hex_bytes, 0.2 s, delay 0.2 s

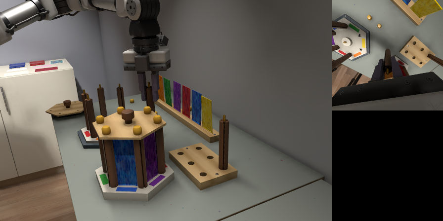R -55 227 713, 1 100 0, 96 0 -27, 20. Base. Camera 388, -2 35 93, 100 5 0

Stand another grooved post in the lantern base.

98E6448347FB7F6744E7D800800800
